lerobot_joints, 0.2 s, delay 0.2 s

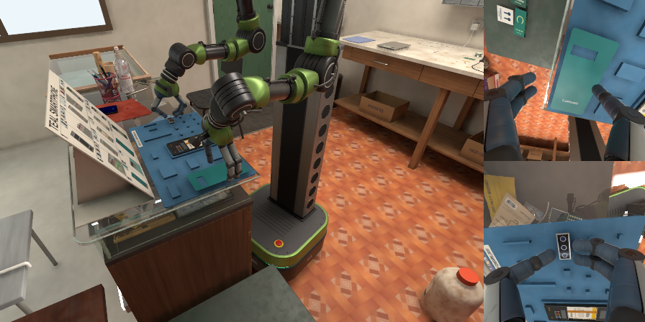R joints 0 -20 116 -12 -54 -163, 418 -241 26, 6 -2 -100, -97 24 -6, 22, tips 0 -20 130, 12 19 131, -12 19 131. L joints 4 8 94 41 -104 92, 510 184 57, 0 0 -100, -5 -100 0, 86, tips 0 52 146, 12 -51 146, -12 -51 146. Torso joints 787. Base. Camera 862 657 501, -54 -60 -59, -73 69 -3
{"right_j1.pos": -0.1, "right_j2.pos": -19.6, "right_j3.pos": 116.2, "right_j4.pos": -11.8, "right_j5.pos": -54.3, "right_j6.pos": -162.8, "right_grip.pos": 18, "right_thumb_x.pos": 0.0, "right_thumb_y.pos": -20.0, "right_thumb_z.pos": 129.5, "right_index_x.pos": 11.5, "right_index_y.pos": 19.1, "right_index_z.pos": 130.6, "right_middle_x.pos": -11.5, "right_middle_y.pos": 19.2, "right_middle_z.pos": 130.6, "left_j1.pos": 4.3, "left_j2.pos": 8.1, "left_j3.pos": 94.5, "left_j4.pos": 40.9, "left_j5.pos": -104.2, "left_j6.pos": 92.5, "left_grip.pos": 68, "left_thumb_x.pos": 0.0, "left_thumb_y.pos": 52.1, "left_thumb_z.pos": 145.6, "left_index_x.pos": 11.5, "left_index_y.pos": -50.7, "left_index_z.pos": 146.5, "left_middle_x.pos": -11.5, "left_middle_y.pos": -50.5, "left_middle_z.pos": 146.5, "t1.pos": 787.1, "forward.pos": 0.0, "left.pos": 0.0, "turn_left.pos": 0.0}

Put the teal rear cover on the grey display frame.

{"right_j1.pos": -0.1, "right_j2.pos": -19.6, "right_j3.pos": 116.1, "right_j4.pos": -11.9, "right_j5.pos": -54.3, "right_j6.pos": -162.8, "right_grip.pos": 18, "right_thumb_x.pos": 0.0, "right_thumb_y.pos": -19.6, "right_thumb_z.pos": 129.7, "right_index_x.pos": 11.5, "right_index_y.pos": 19.3, "right_index_z.pos": 130.5, "right_middle_x.pos": -11.5, "right_middle_y.pos": 19.5, "right_middle_z.pos": 130.5, "left_j1.pos": 0.6, "left_j2.pos": 8.7, "left_j3.pos": 91.5, "left_j4.pos": 40.7, "left_j5.pos": -106.4, "left_j6.pos": 86.2, "left_grip.pos": 68, "left_thumb_x.pos": 0.0, "left_thumb_y.pos": 52.3, "left_thumb_z.pos": 145.1, "left_index_x.pos": 11.5, "left_index_y.pos": -50.6, "left_index_z.pos": 146.7, "left_middle_x.pos": -11.5, "left_middle_y.pos": -50.5, "left_middle_z.pos": 146.7, "t1.pos": 787.1, "forward.pos": 0.2, "left.pos": -0.1, "turn_left.pos": 0.0}
